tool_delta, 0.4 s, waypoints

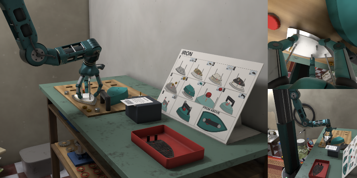R -212 402 1382, -1 100 -1, 37 0 -93, 78, tips 0 -55 153, 26 15 153, -50 29 153. Base. Camera 440, 0 26 96, 100 -1 0

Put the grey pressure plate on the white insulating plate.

R500500500500500500538t500489500i532518500m492504500 B500500500
